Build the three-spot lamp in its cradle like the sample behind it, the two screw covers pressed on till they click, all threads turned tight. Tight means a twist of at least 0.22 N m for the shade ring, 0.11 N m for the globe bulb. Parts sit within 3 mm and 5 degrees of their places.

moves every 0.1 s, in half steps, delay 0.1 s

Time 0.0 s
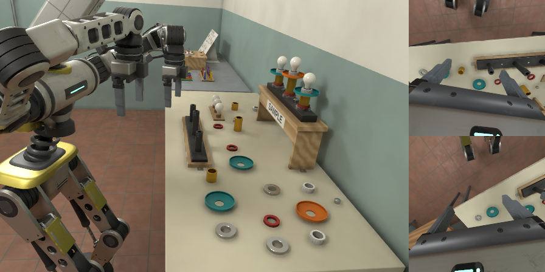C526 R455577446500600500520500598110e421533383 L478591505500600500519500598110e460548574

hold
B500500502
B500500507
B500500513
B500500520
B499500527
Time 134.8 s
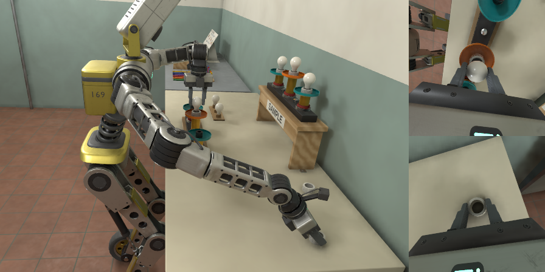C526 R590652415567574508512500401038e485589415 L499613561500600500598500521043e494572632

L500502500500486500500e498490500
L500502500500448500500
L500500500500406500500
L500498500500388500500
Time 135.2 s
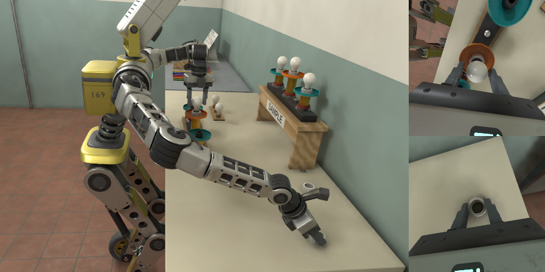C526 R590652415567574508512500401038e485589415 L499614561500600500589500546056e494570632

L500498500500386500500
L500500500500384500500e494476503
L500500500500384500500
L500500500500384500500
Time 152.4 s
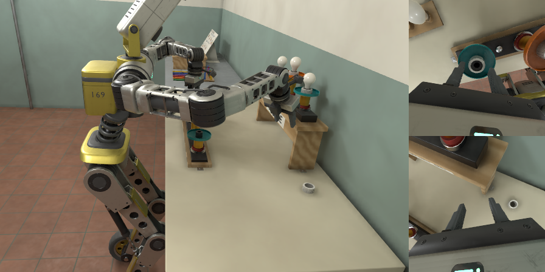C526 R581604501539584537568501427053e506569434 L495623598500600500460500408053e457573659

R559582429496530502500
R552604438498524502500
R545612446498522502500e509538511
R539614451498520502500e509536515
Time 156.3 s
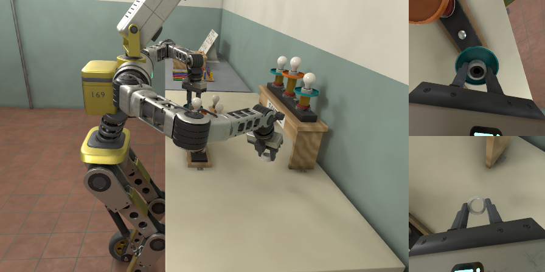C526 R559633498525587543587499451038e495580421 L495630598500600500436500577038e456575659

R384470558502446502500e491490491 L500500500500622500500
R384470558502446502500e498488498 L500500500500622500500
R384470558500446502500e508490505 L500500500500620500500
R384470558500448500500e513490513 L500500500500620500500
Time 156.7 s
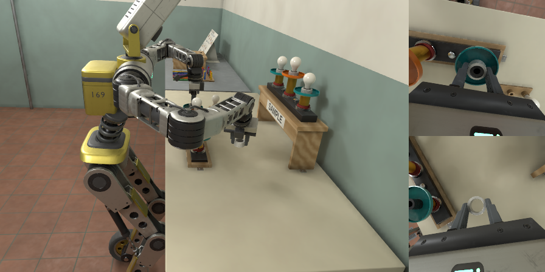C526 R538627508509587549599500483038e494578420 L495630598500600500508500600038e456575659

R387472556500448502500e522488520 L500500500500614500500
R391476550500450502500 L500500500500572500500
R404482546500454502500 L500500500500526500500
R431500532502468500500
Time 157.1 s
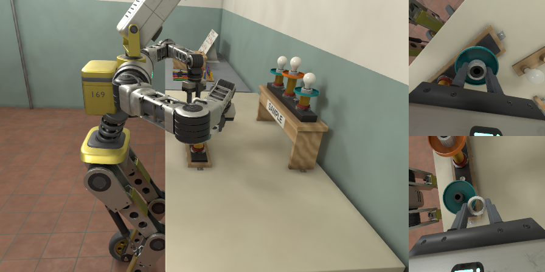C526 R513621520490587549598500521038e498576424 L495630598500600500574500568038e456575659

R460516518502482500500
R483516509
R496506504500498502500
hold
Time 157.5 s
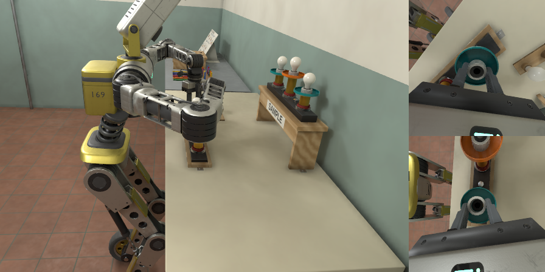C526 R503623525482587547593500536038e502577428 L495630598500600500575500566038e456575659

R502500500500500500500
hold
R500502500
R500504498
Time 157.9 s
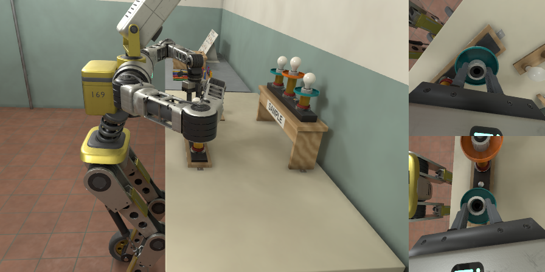C526 R503623525482586547593500537038e502577428 L495630598500600500575500566038e456575659

R500506498
R500508500
R500512500
R500512500
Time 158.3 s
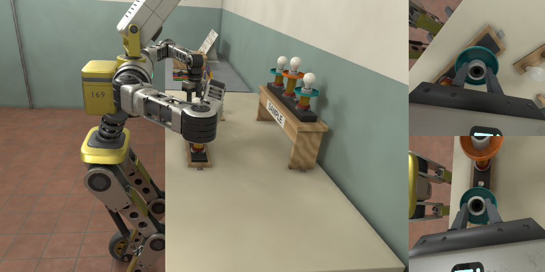C526 R503624524482587547593500537038e501578427 L495630598500600500575500566038e456575659

R500508500
hold
hold
hold
R500510500 L500500500500498500513
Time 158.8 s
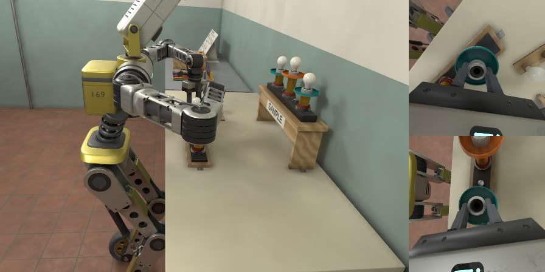C526 R503626524482587547593500537038e501578427 L495630598500600500575500566038e456575659

R500520500500500500513 L500500500500488500500
R500516500 L500500500500446500500
R500506500 L500500500500404500500
L500500500500384500500
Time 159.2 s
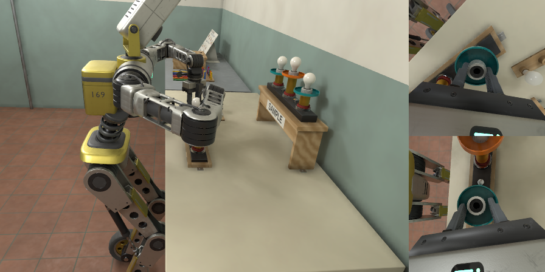C526 R503629524482586547593500537051e501580427 L495630598500600500562500578038e456575659

L500500500500380500500
L500500500500378500500e500498500
R500500500496494498500 L500500500500378500500
R498504498475464484500 L500500500500378500500
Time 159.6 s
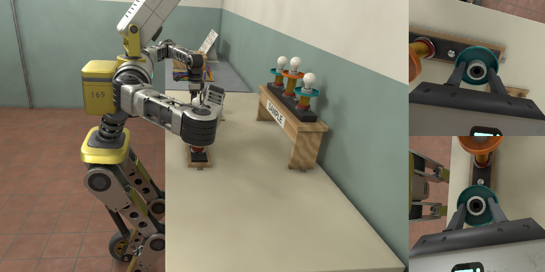C526 R503629524482587546593500537051e502579428 L495630598500600500469500595051e456576659

R498506498453432470500 L500500500500380500500e500498498
R500504498446416457500e572442619 L500502502500380500500
R504502496454412452500 L500500500500378500500
R502502496475404466500 L500498498500378500500
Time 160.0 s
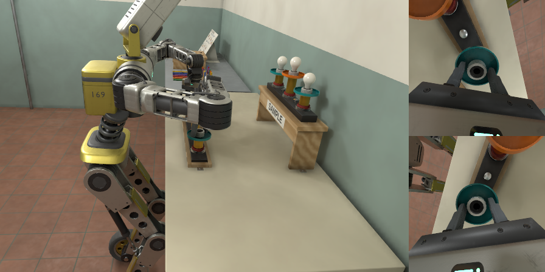C526 R503630524488598514570499572051e513572444 L495630598500600500411500546051e457575659

R500502498491394487500 L500500498500380500500e500498500
R500500498498386498500 L500500500500380500500
R500500500500382500500e500502498 L500500500500378500500
R500500502500382502500 L500500500500378500500
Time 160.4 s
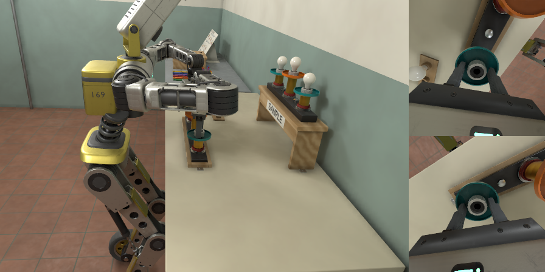C526 R503630523501600500499500600051e516569453 L495630598500600500409500459051e457575659

R500500502500382502500 L500500500500380500500e500496498
R500500500500382500500 L500500500500380500500
R500500500500382500500 L500500500502380498500
R500500500500382500500e500504502 L500500500502380500500
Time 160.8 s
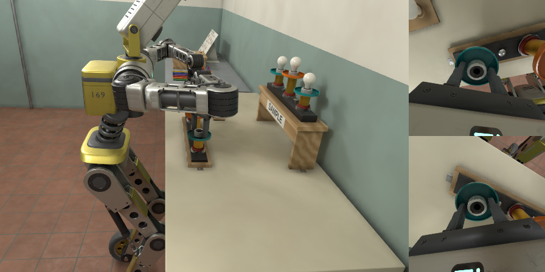C526 R503630524501600500423500563051e516570453 L495630598500600500475500403051e456575659

R500500500500390500474 L500500500500378500500
R500500500500434500500 L500500500500378500500
R500500500500488500500 L500500500500380500500e498498502
R500500500500548500500 L500500500500380500500
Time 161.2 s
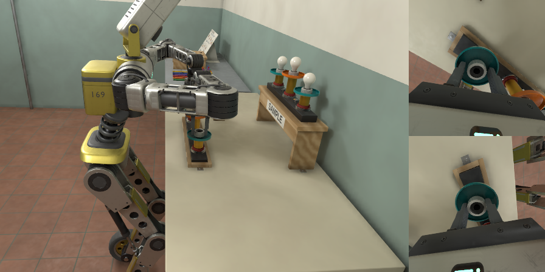C526 R503630524500600500400500497039e516571453 L495630598500600500560500420051e457576659

R500500500500594500500e500494504 L500500500500378500500
R500500500500616500500 L500500500500378500500
R502500500500620500500 L500500500500388500474e500492498
R502500500500622500500e500492500 L500500500500432500500
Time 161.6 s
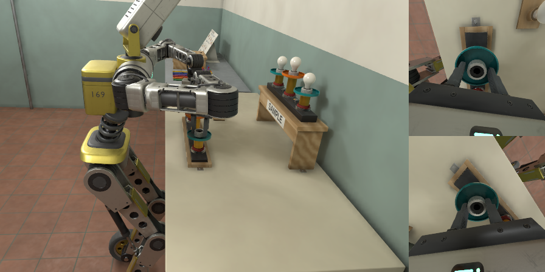C526 R503630524500600500414500551039e516571453 L495630598500600500600500497051e456575659

R502500500500622500500 L500500500500486500500
R502500500500622500500 L500500500500550500500
R502500498500622498500e498490498 L500500500500596500500
R502500498500620498500 L500500500500618500500
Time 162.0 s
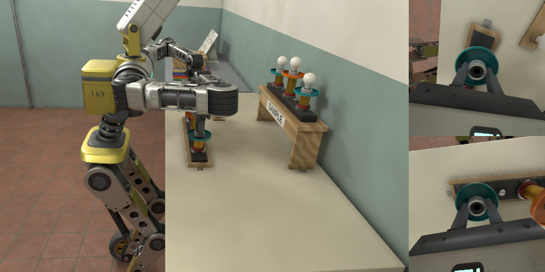C526 R503630524500600500487500599039e517570453 L495630598500600500599500511039e456574659

R502500498500620500500 L500500500500622500500
R502500498500622500500 L500500500500622500500
R502500498500622498500e498488500 L500500500500620500500
R500500498500622498500 L500500500500620500500
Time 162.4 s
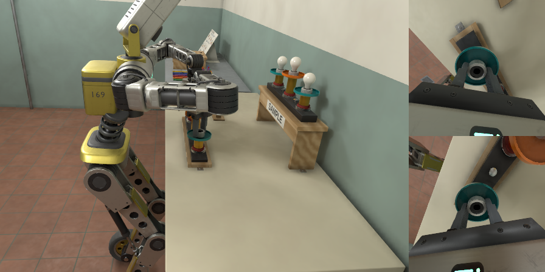C526 R503630524500600500569500573039e516568453 L495630598500600500572500430039e457575659

R500500498500622498500 L500500500500620500500e498496502
R500500498500622498500 L500500500500622500500
R500500498500620498500 L500500500500622500500
R500500498500620498500e498490500 L500500500500622500500
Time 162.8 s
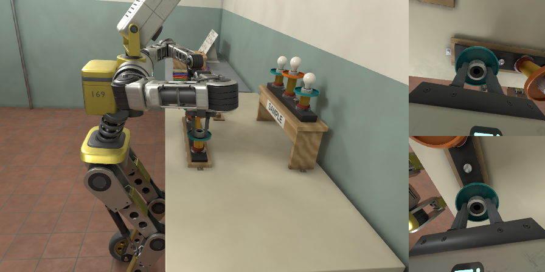C526 R503630524500600500600500491039e516566453 L495630598500600500491500400039e456575659

R500500498500622498500 L500500500500620500500
R500500498500622500500 L500500500500620500500
R500500498500620500500 L500500500500622500500e500494498
R500500498498620500500e498484504 L500500500500622500500
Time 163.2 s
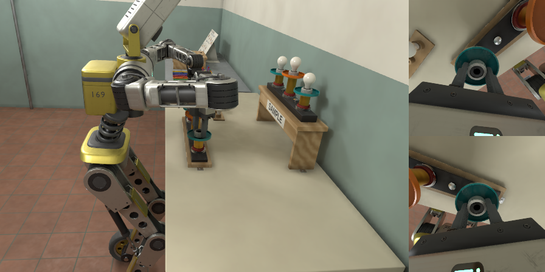C526 R503630524500600501555501417039e516565453 L495631598500600500417500444039e456576659

R500500498498622500500 L500500500500620500500
R500500498500622500500 L500500500500620500500
R500500498500622500500 L500500500500622500500
R500500498498620500500 L500500500500622500500
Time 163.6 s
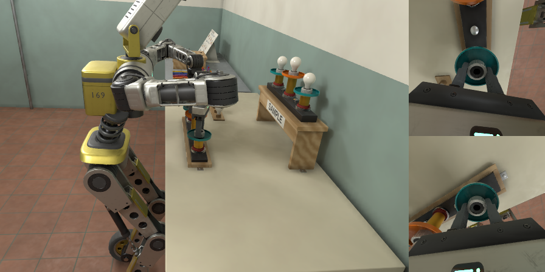C526 R503630524500600501470501405038e515563453 L495631598500600500405500530039e456576659

R500500500500612500500 L500500500500622500500e500498500
R500500500500572500500 L500500500500622500500
L500500500500620500500
R500500500500504500500 L500500500500620500500e500496498
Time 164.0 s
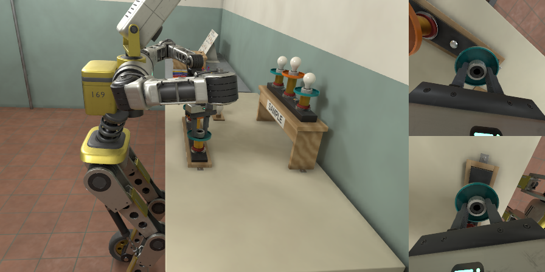C526 R503630524500600500413500450038e515561454 L495631598500600500465500593039e456576659

L500500500500622500500
L500500500500622500500
L500500500500612500500
L500500500500572500500
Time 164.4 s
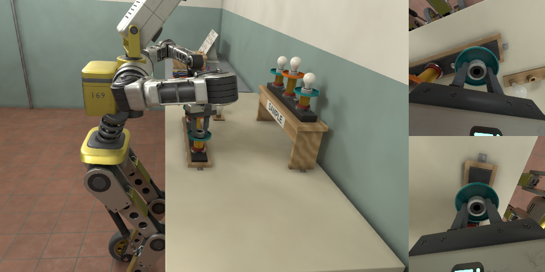C526 R503630524500600500412500452038e515562454 L495631598500600500551500586039e456576659

hold
hold
L500500500500500500500
R500500500500500500513 L500500500500500500512
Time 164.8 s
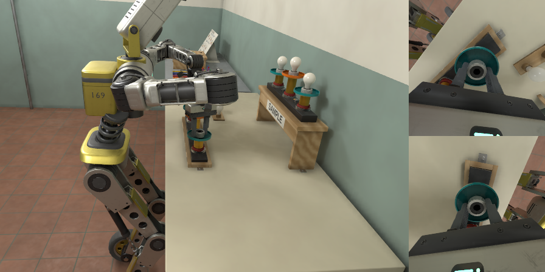C526 R503630524500600500412500452038e515562454 L495631598500600500575500566039e456576659

R500500500500498500500 L500500500500498500500
R500500500500488500500 L500500500500486500500
R500500500500446500500e500496502 L500500500500446500500
R500500500498404500500 L500500500500404500500
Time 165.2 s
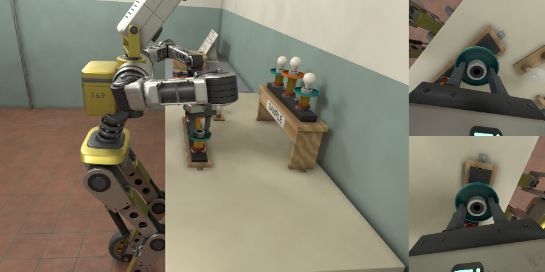C526 R503630524500600500414500449051e515562454 L495631598500600500572500569051e456576659

R500500500500384500500 L500500500500384500500
R500500500500380500500 L500500500500380500500e500492498
R500500498500380500500 L500500500500378500500
R500500500500380500500 L500500500500378500500
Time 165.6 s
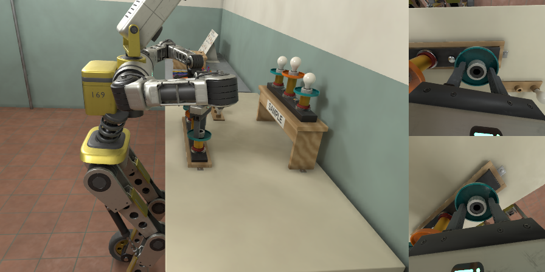C526 R503630524500600500475500403051e515563454 L495631598500600500502500600051e456576659

R500500500500380500500 L500500500500380500500
R500500500500380500500e500502500 L500500500500380500500
R500500500500380500500 L500500500500378500500
R500500500500380500500 L500500500500378500500
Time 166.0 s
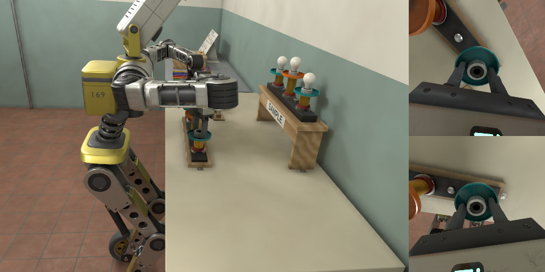C526 R503630524500600500560500420051e516565453 L495631598500600500423500564051e457576659

R500500500500380500500 L500500500500380500500e500492498
R500500500500380500500 L500500500500380500500
R500500500500380500500 L500500500500380500500
R500500500500380500500e500500500 L500500500500378500500
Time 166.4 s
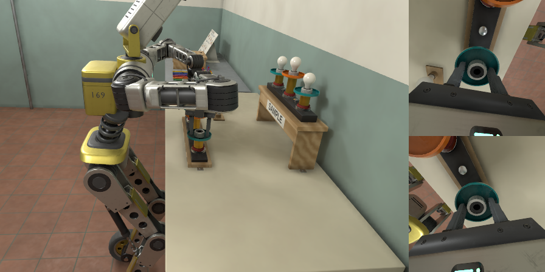C526 R503630524500600500600500496051e516567453 L495631598500600500402500480051e457575659

R500500500500380500500 L500500500500378500500
R500500500500380500500 L500500500500380500500
R500502500498380500500 L500500500500380500500
R500500500500380500500 L500500500500378500500
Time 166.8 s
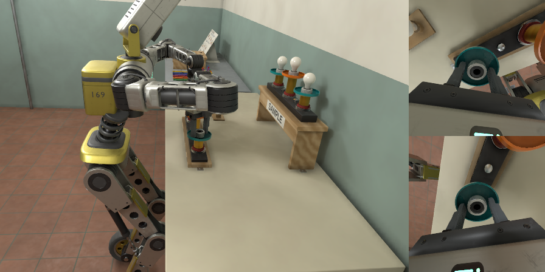C526 R503630524500600500558500582051e516569453 L495631598500600500464500407051e456576659

R500500500500380500500e500502500 L500500500502378500500e500494502
R500500500500380500500 L500500500502380500500
R500500500498378500500 L500500500500380500500
R500500500498380500500 L500500500500380500500
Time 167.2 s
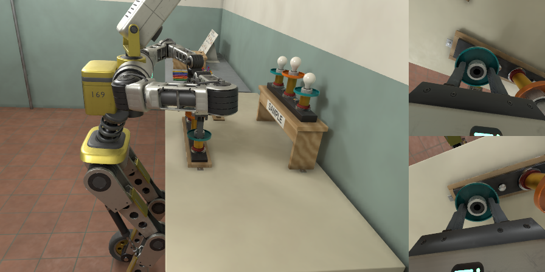C526 R503630524500600500484500599051e516569453 L495631598500600500541500409051e457575659

R500500500500380500500 L500500500500378500500
R500500500500380500500e500500500 L500500500500378500500e498494500
R500500500500380500500 L500500500500380500500
R500500500498388500474 L500500500500388500474
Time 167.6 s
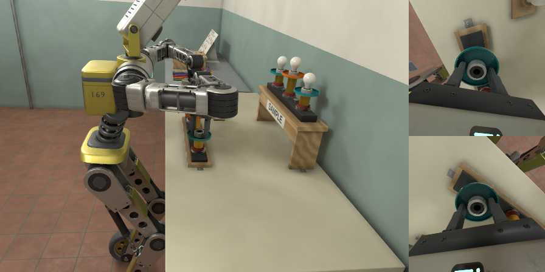C526 R503630524501600500413500549051e516571453 L495631598500600500597500475051e456575659

R500500500498432500500 L500500500500432500500
R500500500500486500500 L500500500500486500500
R500500500502550500500 L500500500500550500500
R500500500500596500500e500494502 L500500500500596500500
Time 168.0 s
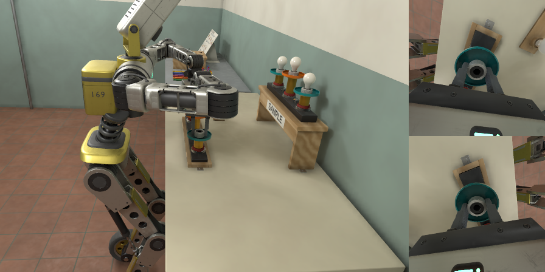C526 R503630524501600500400501501038e517571453 L495631598500600500597500524039e456575659

R500500500500616500500 L500500500500616500500
R500500500500622500500 L500500500500620500500
R502500500500622500500e498492500 L500500500500622500500e504496502
R502500500500622500500 L500500500500622500500
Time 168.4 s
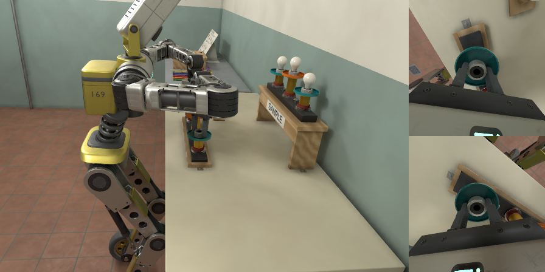C526 R503630524500600500430500572038e517571453 L495631598500600500586500449039e456576659

R502500500500622498500 L500500500500622500500
R502500500500620498500 L500500500500622500500
R502500498500620498500e498490498 L500500500500620500500e502496500
R502500498500622498500 L500500500500620500500
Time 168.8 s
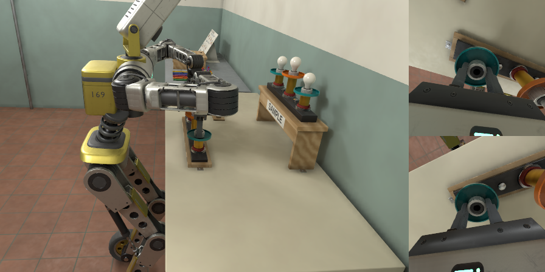C526 R503631524500600500512500599038e516569453 L495631598500600500513500401039e457576659

R502500498500622498500 L500500500500622500500
R502500498500622498500 L500500500500622500500
R502500498500622498500e498488498 L500500500500620500500
R502500496500620498500 L500500500500620500500e498496502
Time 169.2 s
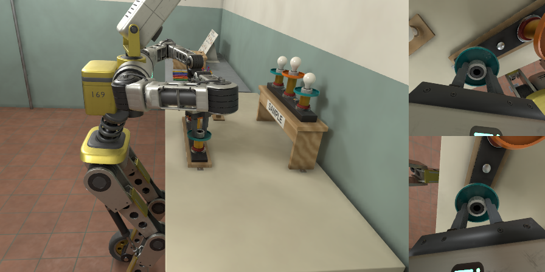C526 R503631524500600500585500552038e516568453 L495631598500600500431500428039e457576659

R500500496500620498500 L500500500500622500500
R500500496500622498500 L500500500500622500500
R500500496500622500500 L500500500500620500500
R500500496500622500500 L500500500500620500500
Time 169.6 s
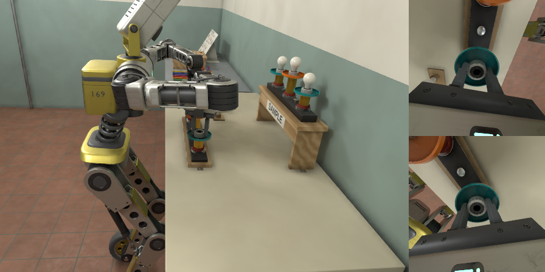C526 R503631524500600500594500466038e516566453 L495631598500600500400500509039e457576659

R500500498498622500500e498486502 L500500500500622500500e502496502
R498500498498620500500 L500500500500622500500
R498500498500620500500 L500500500500622500500
R498500498500620500500 L500500500500620500500
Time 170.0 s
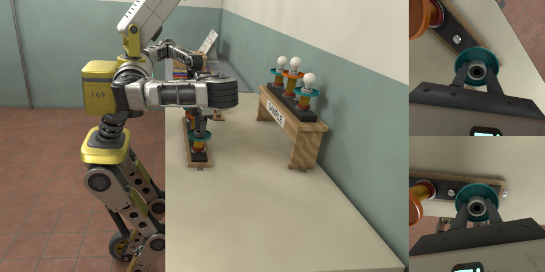C526 R503631524500600500533500405038e516565453 L495631598500600500444500583039e456576659

R498500498498622500500 L500500500500620500500e500498500
R498500498500622500500 L500500500500622500500
R498500500500620500500 L500500500500622500500
R498500500500612500500e498486504 L500500500500612500500
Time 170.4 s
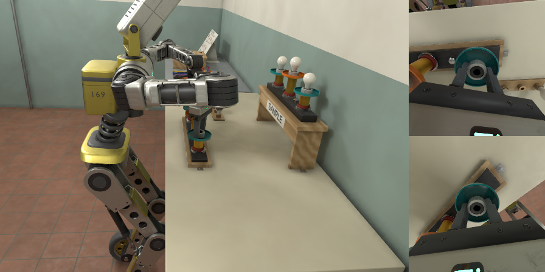C526 R503631524500600500446501416038e516563453 L495631598500600500530500595039e456576659

R498500500500572500500 L500500500500572500500
hold
R500500500500504500500
hold
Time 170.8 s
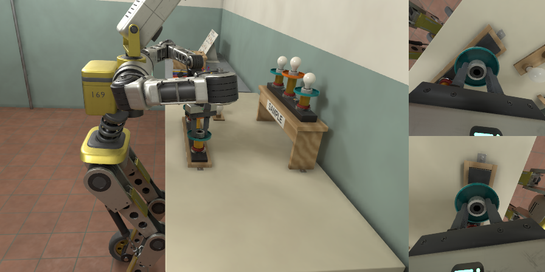C526 R503631524500600500411500455038e515561454 L495631598500600500575500566039e456576659

R500500500500500500513 L500500500500500500512
R500500500500498500500 L500500500500498500500
R500500500500486500500 L500500500500488500500
R500500500500446500500 L500500500500450500500e500494498
